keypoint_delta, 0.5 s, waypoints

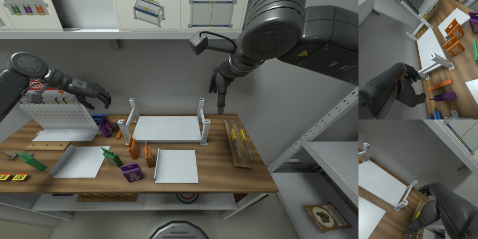R 119 213 326, 0 100 0, 0 0 100, 96, tips 15 -12 123, 21 106 124, 4 106 125, -13 107 122, -28 104 102. L -355 319 427, -11 96 27, -96 -3 -29, 40, tips 15 -20 124, 21 -75 125, 4 -76 125, -12 -76 122, -27 -78 109. Base. Head 0 37. Camera 524, 0 68 73, 100 0 0

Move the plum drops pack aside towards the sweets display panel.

R500500500 L452563492516493546530494503t500501500i500500501m500501500r500500500l500500500 B500500500 E500500
